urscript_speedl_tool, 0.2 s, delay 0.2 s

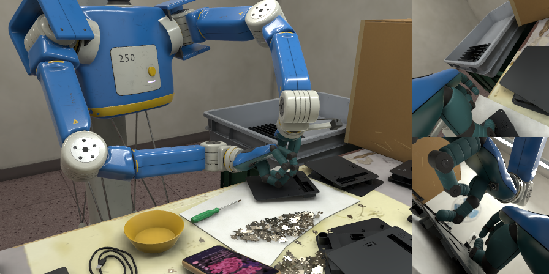R 194 363 736, 62 49 -61, 40 -87 -28, 0, tips 20 39 103, 18 62 108, 6 34 76. L 213 378 858, 8 99 6, 12 5 -99, 33, tips 15 -11 114, 15 -84 116, 6 -34 76. Base. Camera 1155, 0 33 94, 100 0 0

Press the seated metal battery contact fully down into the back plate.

speedl(in_tool([0.000, 0.000, 0.000, 0.00, 0.00, 0.00]), a=5) # right
rq_move(255) # right
set_thumb([0.000, 0.000, 0.000]) # right
set_index([0.000, 0.000, 0.000]) # right
set_middle([0.000, 0.000, 0.000]) # right
speedl(in_tool([0.000, 0.000, 0.000, 0.00, 0.00, 0.00]), a=5) # left
rq_move(163) # left
set_thumb([0.000, 0.000, 0.000]) # left
set_index([0.000, 0.000, 0.000]) # left
set_middle([0.000, 0.000, 0.000]) # left
set_base([0.000, 0.000, 0.00])
